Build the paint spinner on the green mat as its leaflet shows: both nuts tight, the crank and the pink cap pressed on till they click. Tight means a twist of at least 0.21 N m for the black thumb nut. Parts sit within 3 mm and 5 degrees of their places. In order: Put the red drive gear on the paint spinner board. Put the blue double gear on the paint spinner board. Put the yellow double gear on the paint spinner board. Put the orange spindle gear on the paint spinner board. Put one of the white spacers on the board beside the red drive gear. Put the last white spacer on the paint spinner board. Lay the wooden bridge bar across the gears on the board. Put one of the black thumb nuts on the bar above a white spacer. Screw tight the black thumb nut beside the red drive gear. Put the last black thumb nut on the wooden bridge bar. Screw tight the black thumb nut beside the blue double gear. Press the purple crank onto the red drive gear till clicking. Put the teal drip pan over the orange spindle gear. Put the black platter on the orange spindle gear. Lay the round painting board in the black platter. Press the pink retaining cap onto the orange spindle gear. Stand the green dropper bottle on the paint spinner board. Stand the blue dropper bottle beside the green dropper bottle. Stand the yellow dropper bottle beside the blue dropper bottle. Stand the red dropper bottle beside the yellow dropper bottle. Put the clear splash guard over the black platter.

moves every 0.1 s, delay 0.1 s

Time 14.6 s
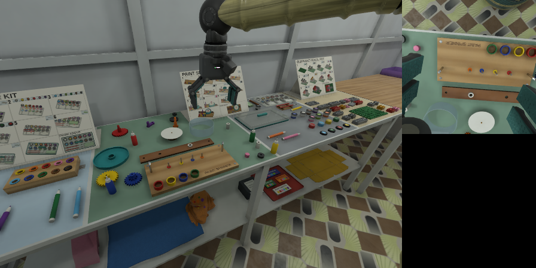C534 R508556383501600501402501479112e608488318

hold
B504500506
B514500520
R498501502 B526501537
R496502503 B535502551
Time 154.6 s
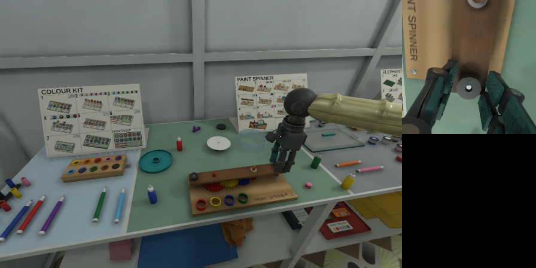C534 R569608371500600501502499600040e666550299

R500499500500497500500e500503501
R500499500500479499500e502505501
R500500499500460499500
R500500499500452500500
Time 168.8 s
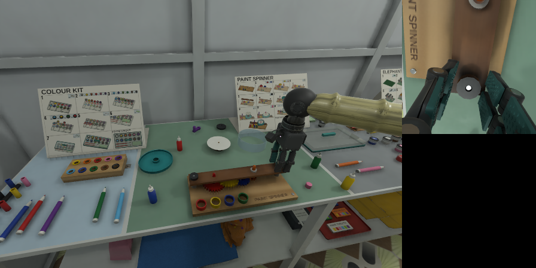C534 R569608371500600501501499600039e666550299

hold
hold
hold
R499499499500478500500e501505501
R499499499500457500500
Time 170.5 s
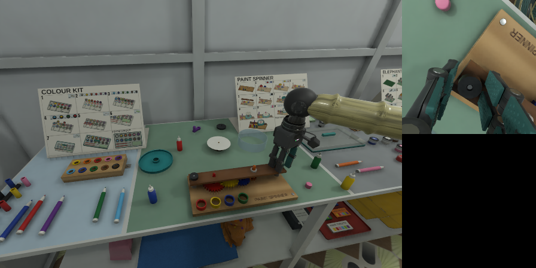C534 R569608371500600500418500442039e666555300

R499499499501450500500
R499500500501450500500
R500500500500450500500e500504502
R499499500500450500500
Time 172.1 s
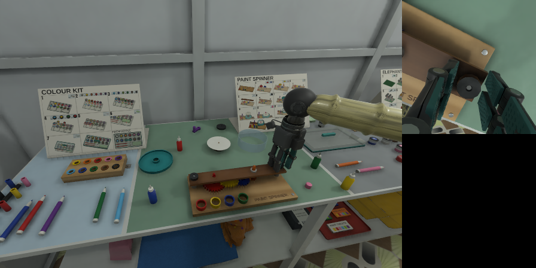C534 R569608372500600501591499542039e666558301

R500500499500498500500
R500500499500500500461
hold
hold
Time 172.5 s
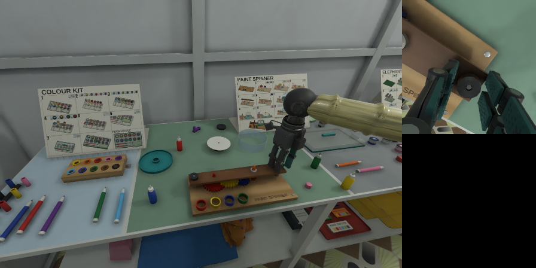C534 R569608371500600501589500546029e666558301

hold
hold
hold
R499500500501521500500
R499500500500543499500
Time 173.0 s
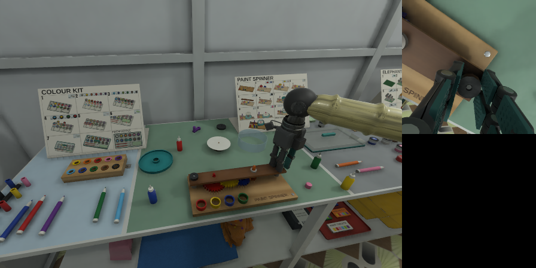C534 R569608371500600500589500545026e667558301

R499500501500550499500e500499501
R499500501500551500500
R499500501500551499500
R499500501500551499500
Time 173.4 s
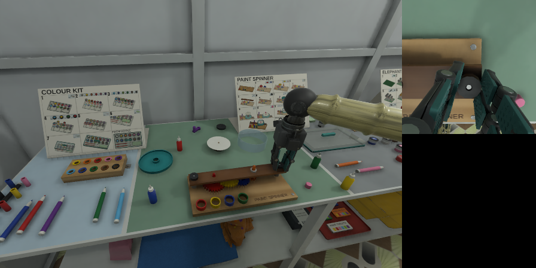C533 R569608371500600500598500478026e666557301

R499500501500551500500
R500500501500551500500e500501500
R500500501500551500500
R500500501500551500500
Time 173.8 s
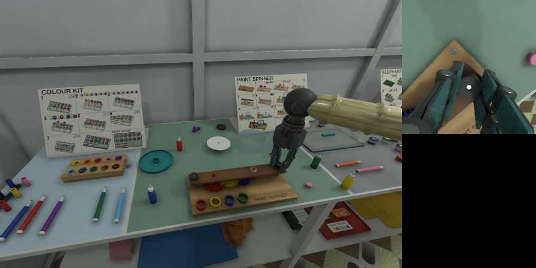C533 R569608371500600501546501411026e667557301

R499500501500551500500
R499500501499551500500
R500500501499551500500
R500500501499551500500e500499500
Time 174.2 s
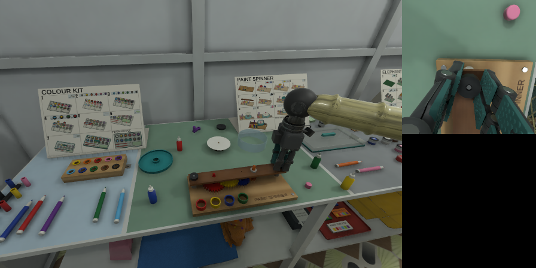C533 R569608371500600501472501404026e666555300

R500500500499551500500
R500500500499551500500
R500500500499551501500
R500500500500551501500e500500499
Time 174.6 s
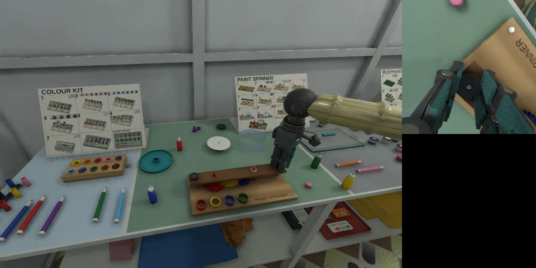C534 R569608371500600501418501442026e666554300

R500500500500551501500
R499500500500551501500
R499500500500551501500e500499499
R499500500500551501500
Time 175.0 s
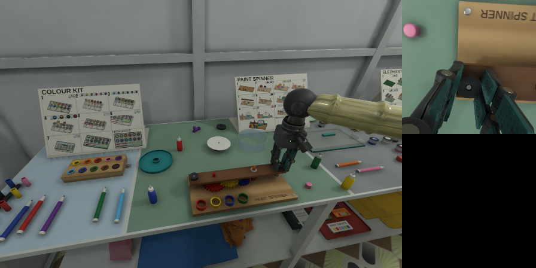C533 R569608371501600501403500525026e666553300

R499500500500551501500
R499500500500551501500e501501499
R499500500500551501500
R499500500500551501500
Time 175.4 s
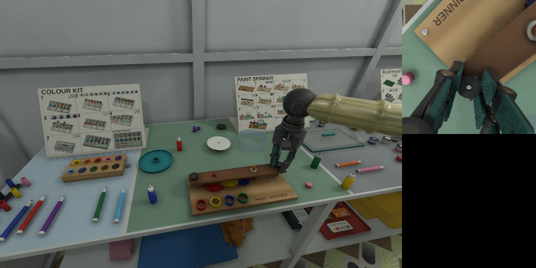C534 R569608371501600501448500585026e666552300

R499500500500551501500
R499500500501544501500
R499500500501534500500e501502499
R499499500500522500500
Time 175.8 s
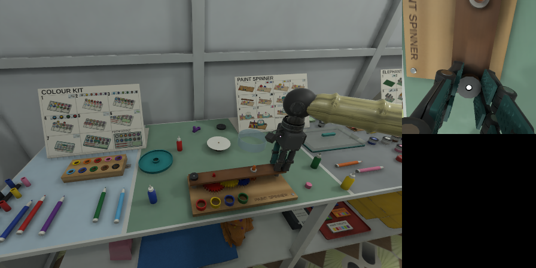C534 R569608371500600501512499599026e665551300

hold
hold
R499499500501503500518
hold
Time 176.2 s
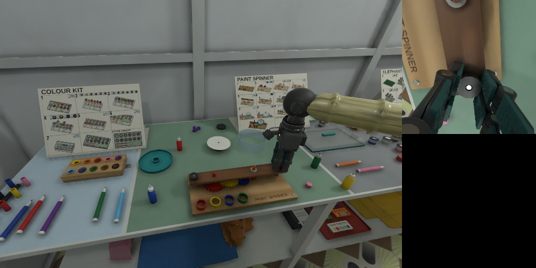C534 R569608371501600501524499597026e666551300

hold
hold
R499499500500500500500
R498491501500498500500
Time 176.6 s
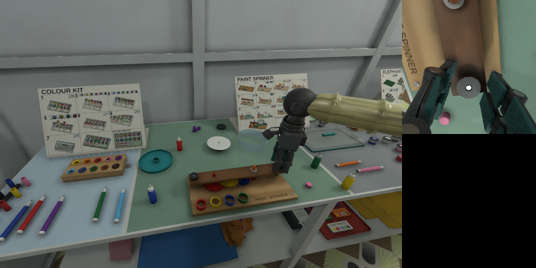C534 R569608371500600501526499597044e666551299

R496480504500494500500
R489475512500483500500
R481477521500470500496
R475486529500461500500e475471528
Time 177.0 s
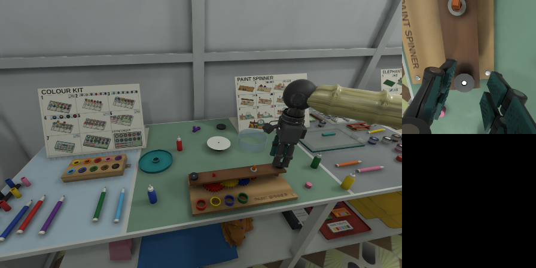C533 R567601374500600501514499599044e663545302

R473496533500456500500e473477532
R472503533500454500500e472483533
R472505534501453500500e472488533
R471505534501453500500e472491533
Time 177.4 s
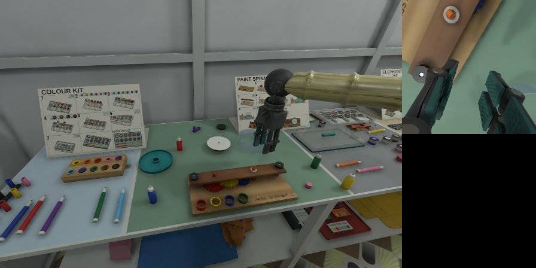C534 R556598387500600500452500588040e651534315

R471505534501453501500e471494532
R472506533501453501500e471497531
R472506533501453500500e471500531
R472506534501453500500e470502531
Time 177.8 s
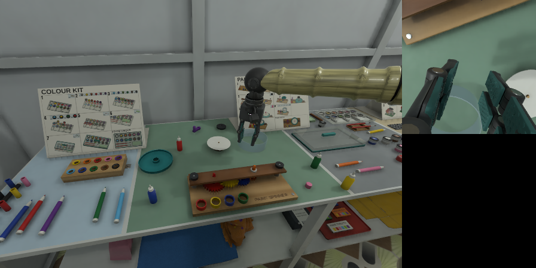C534 R543600402500600500406500535040e638531329

R471506534501453500500e471505529
R472505534501453501500e470506528
R472506534501453501500e470508527
R472506534501454500500e469510527
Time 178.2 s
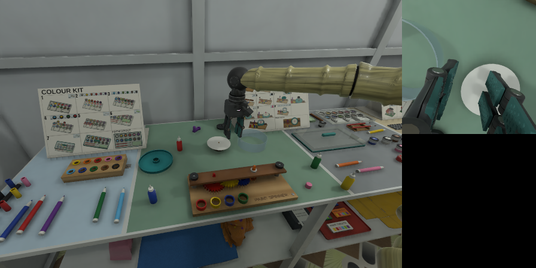C534 R530603419500600500410500457040e621533346

R472506534501453500500e468510526
R472505534501453500500e468511524
R473505533501454500500e467512523
R473506533501453500500e466513522
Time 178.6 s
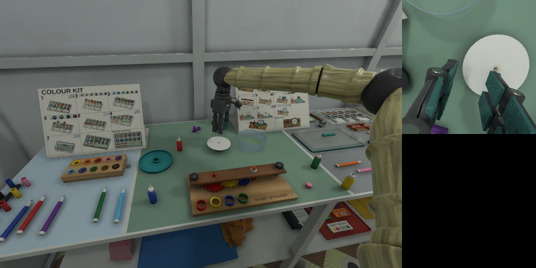C534 R517605434500600500459500409040e606538357

R472506534501453500500e464514521
R472506534501453501500e463515520
R472506534502453501500e462515519
R474505533502455500500e462515517
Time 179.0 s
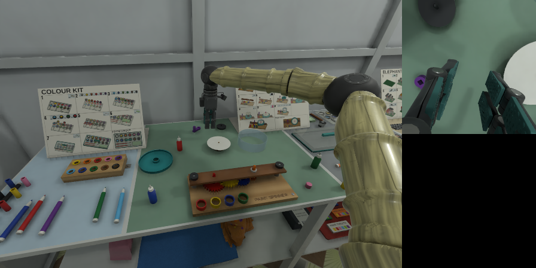C534 R505607448500600499529499404040e589545366

R475506532502457500500e460516517
R479505526501464500500
R485503519501473500500
R492500511502485500500
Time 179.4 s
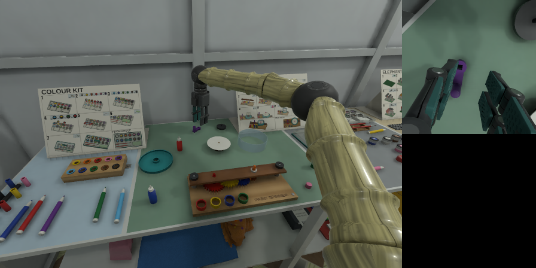C534 R496610460500600499574499433040e577549371

R497500504501494500500
hold
R501500500
hold
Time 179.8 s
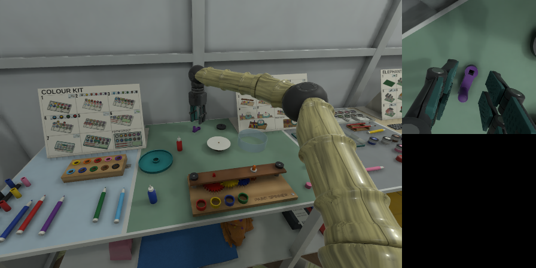C534 R493610463500600500583500444040e573550372

hold
R502509500501504500500
R503519500501508500500
R502525500e504511502
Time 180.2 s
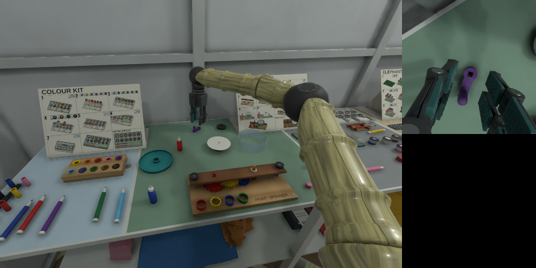C533 R494614463500600501579500439040e574551372

R501523500500502500500e503514503
R500516499
R500508499
hold
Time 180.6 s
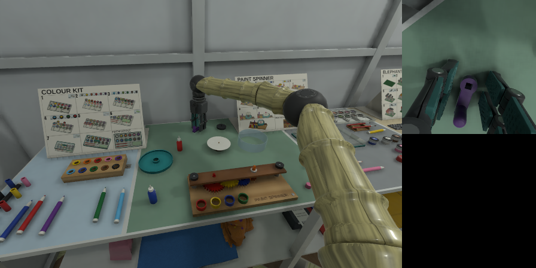C534 R495621463500600501578500438040e575556373

hold
R500499500500500500460
hold
hold
hold
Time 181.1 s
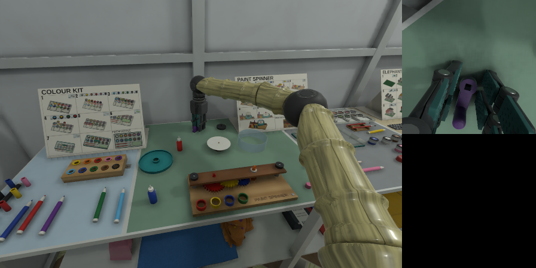C534 R495621463500600501578500438020e575556373

hold
hold
R500488496500503500500
R501477489500507500500
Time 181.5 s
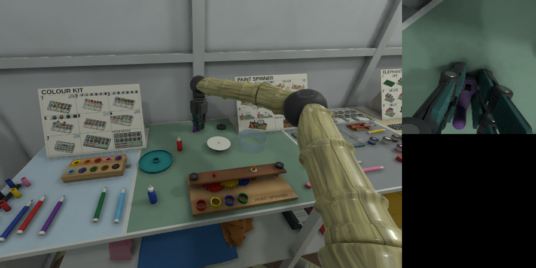C534 R495621463500600501578500437019e575556373

R503473473500516500500
R505478458500527500500e532480487
R507485449499533500500e538482484
R508490444498536500500e537482483
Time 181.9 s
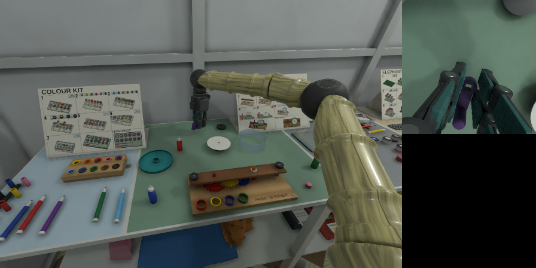C534 R497610446500600502550502414019e588545367

R508492442498538500500e534481482
R508492442498538500500e532482481
R508492442498537500500e530482480
R508492442499537500500e527482480
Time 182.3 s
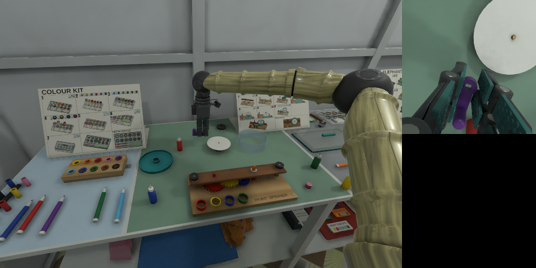C534 R500607421500600502497502400019e602537358

R508492442499538500500e526483479
R507492442498538501500e524483479
R507492442498538500500e521484480
R508492442498538500500e520484479
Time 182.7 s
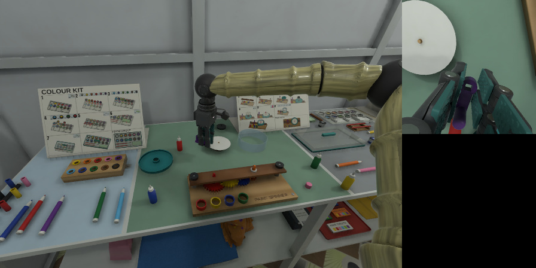C534 R503605399500600502450502414019e611531351

R508493442499538500500e519483478
R508493443499537500500e517483478
R507493445498536500500e515484479
R506495450498533500500e513486481
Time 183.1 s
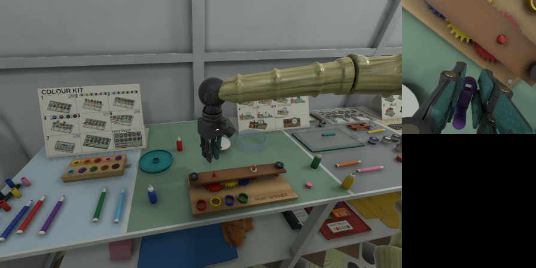C534 R507602375500600502411501454019e619524342

R504501463499524500500e508490487
R503506476499516500500e505495493
R501505488499508500500
R500502496499503500500
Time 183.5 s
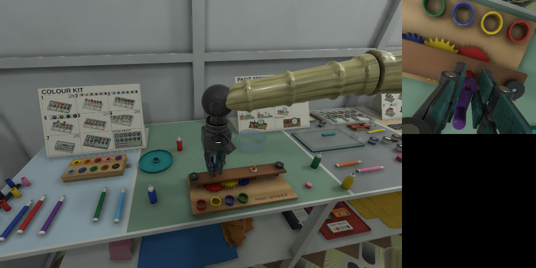C534 R509602360500600501401500485019e624519335

hold
hold
R501502500
R502504499
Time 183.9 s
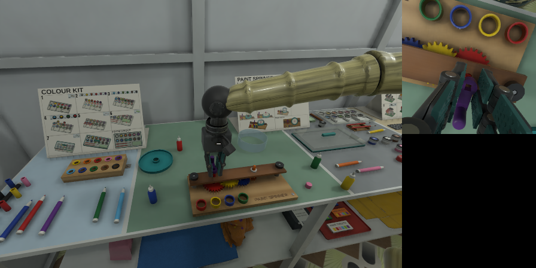C534 R509603360500600500401500486019e624519335

R501505500
R500505500
R500505500
R500505500
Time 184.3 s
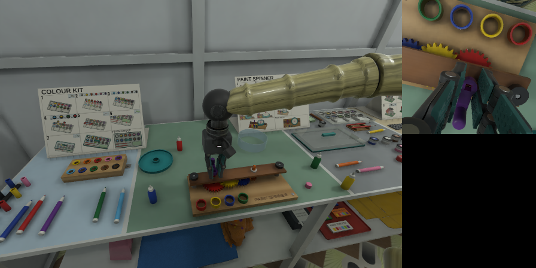C534 R509605360500600500401500486019e624520336

hold
R499501500
hold
hold
